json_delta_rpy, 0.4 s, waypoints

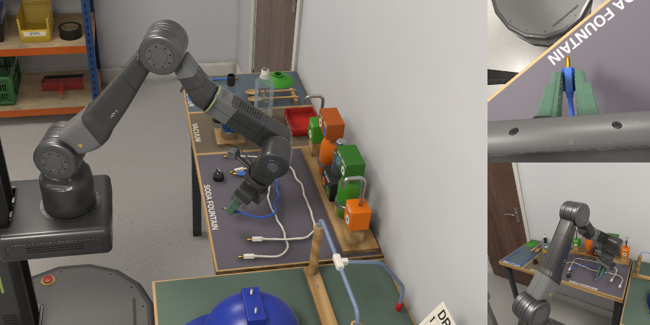R 494 -161 69, -41 25 -88, 56 83 -2, 13. Base. Camera 270 -1474 1209, 15 79 -60, 99 -16 3

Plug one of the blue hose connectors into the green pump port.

{"arm": {"position": {"x": 22.7, "y": 11.0, "z": 107.0}, "rotation": {"roll": -11.6, "pitch": -21.1, "yaw": -15.3}, "grip": 0.00}}
